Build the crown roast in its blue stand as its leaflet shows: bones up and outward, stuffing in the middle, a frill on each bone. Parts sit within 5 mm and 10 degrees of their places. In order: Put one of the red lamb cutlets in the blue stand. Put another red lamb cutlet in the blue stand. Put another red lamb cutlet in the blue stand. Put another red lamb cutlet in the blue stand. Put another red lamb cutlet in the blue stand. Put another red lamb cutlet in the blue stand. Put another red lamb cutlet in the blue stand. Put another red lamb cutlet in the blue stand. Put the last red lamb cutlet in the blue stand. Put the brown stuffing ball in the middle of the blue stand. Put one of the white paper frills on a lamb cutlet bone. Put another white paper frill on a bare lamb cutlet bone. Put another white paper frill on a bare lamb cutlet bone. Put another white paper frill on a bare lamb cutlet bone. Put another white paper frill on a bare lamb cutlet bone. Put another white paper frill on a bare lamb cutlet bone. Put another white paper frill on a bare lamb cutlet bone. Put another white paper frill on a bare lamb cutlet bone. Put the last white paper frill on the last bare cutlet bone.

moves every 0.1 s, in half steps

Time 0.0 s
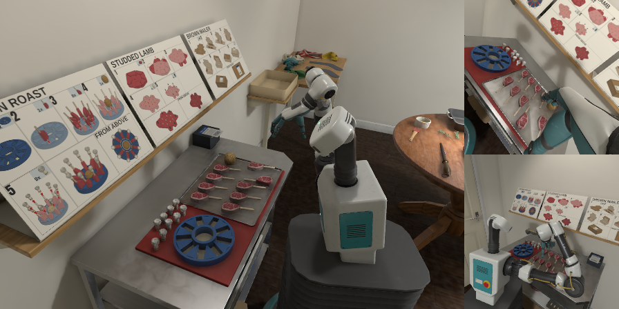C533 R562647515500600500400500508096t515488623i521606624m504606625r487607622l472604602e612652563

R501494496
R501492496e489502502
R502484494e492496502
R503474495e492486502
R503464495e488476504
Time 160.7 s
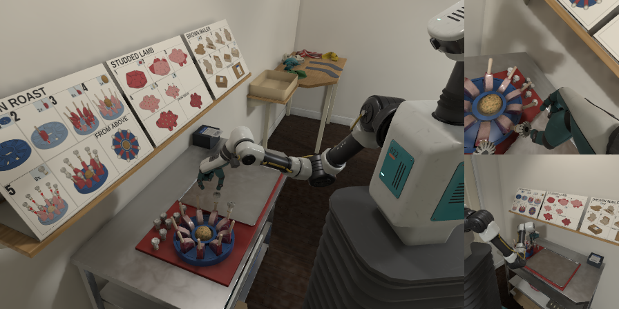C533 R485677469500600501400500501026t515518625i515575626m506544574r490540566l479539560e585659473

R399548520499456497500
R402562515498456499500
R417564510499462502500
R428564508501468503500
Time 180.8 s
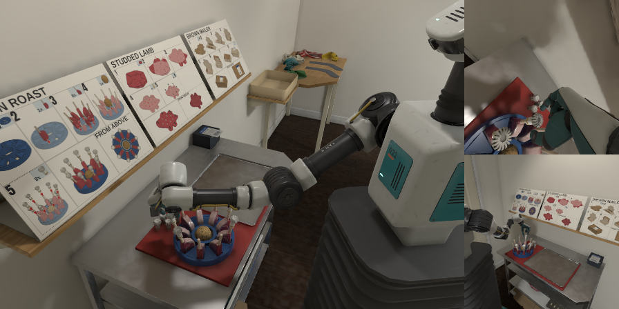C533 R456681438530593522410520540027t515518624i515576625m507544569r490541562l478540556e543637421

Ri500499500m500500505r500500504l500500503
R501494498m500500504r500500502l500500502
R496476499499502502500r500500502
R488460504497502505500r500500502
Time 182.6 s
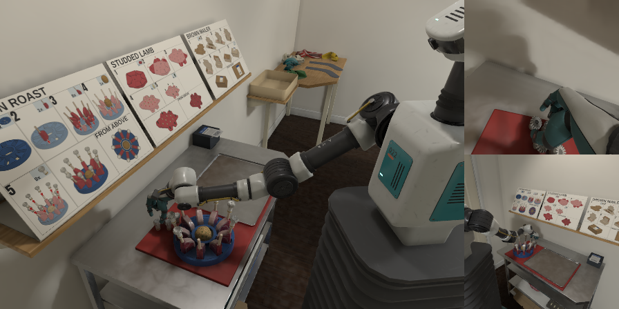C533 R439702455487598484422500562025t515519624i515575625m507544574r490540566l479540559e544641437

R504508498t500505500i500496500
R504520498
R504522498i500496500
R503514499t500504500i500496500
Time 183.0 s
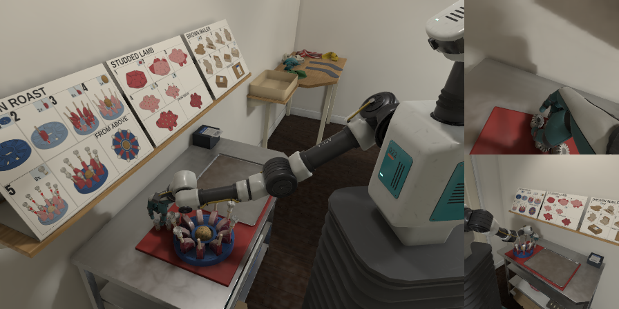C533 R439705455487598483422500562019t515523624i515571625m507544574r490540566l479540559e543640437

R503506499t500504500i500496500
Rt500504500i500496500
Rt500504500i500496500
Rt500504500i500496500
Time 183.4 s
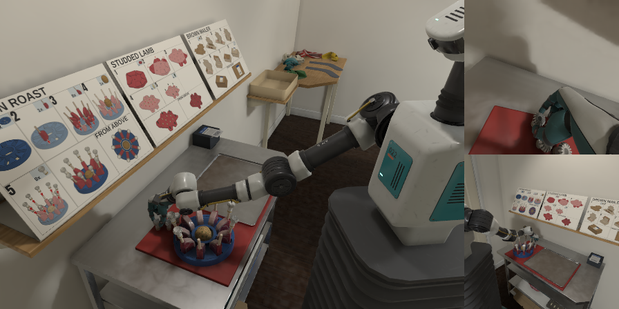C533 R439707455487598484421500562013t515527624i515567625m507544574r490540566l479540559e542639437

Rt500502500i500498500
R503492499t501506498i501495498m500500498r500500498l500500499
R503474499t501509497i501492497m500500497r500500497l500500497
R502448497i501492498m500500497r500500497
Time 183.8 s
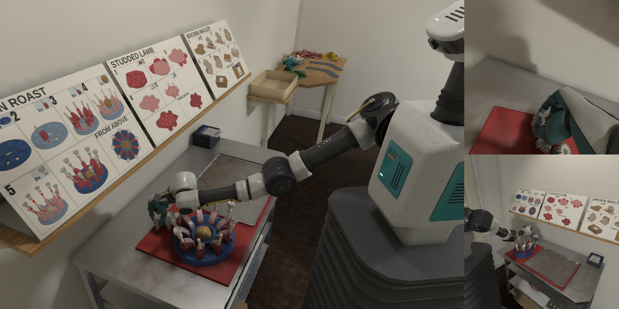C533 R439706455487598484422500562012t515528624i515566625m507544573r490540565l479540559e543640437

R505420489503494499500t500509498i501491498m500500497r500500497l501500498
R508402477502486497500m500500497r500500497l501501498
R514398452504466493500m500500497l501501498
R520404429505446492500m500500497r500500497l500500498
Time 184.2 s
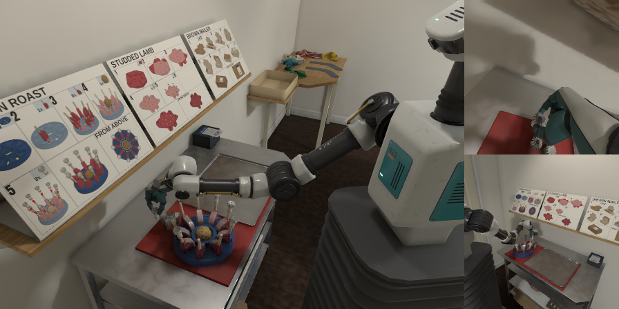C533 R441688451491598484415501553011t515529624i515566625m507544569r490540561l479540555e546644437

R530418414507434490500m500500497l500500498
R539428411507428493500m500500497r500501497l500500498
R551440414507428493500
R562448419507428493500m500501497r500501498l500501498
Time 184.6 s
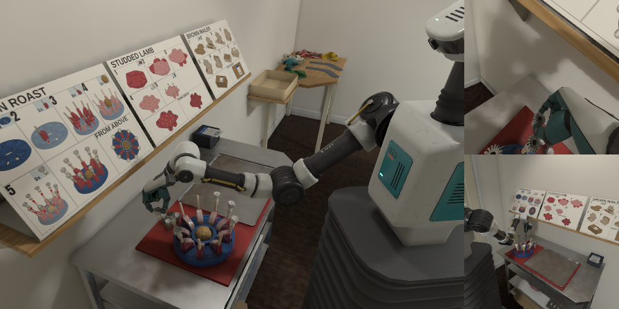C533 R447675436502599487401503514011t515529624i515566625m507544565r490540558l479540553e548645433

R572460425508430491500
R580468433509430489500
R584476438509430489500r499501499
R587486440508428488500
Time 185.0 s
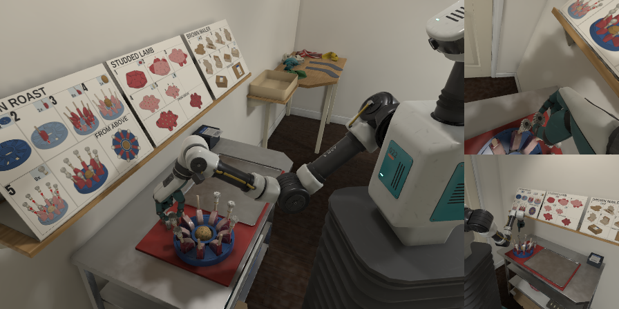C533 R464667420512599499409511461012t515529624i515566625m507545563r490541557l478541551e551648427

R587498444505430489500
R579508451504438491500r500502499
R558524469503454492500
R534534484502472494500
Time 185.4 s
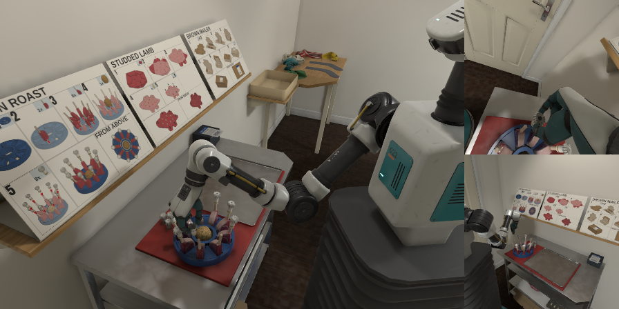C533 R478668412516598508431517429012t515529624i515566625m507545563r490543556l478541551e556651422

R517528497
R506510499499496497500
hold
hold
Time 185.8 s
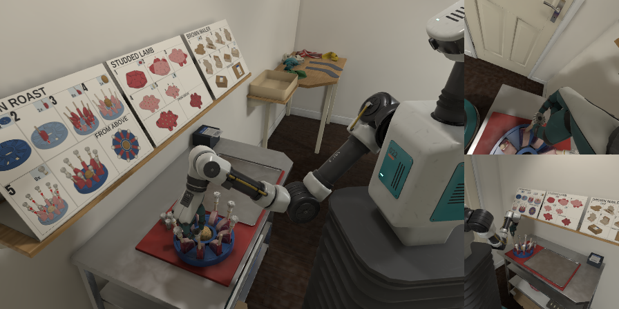C533 R481672411518598510438519424012t515529624i515566625m507545563r490543556l478541551e557652422

hold
R506500502498500503500
R508506505495500504500
R509514508
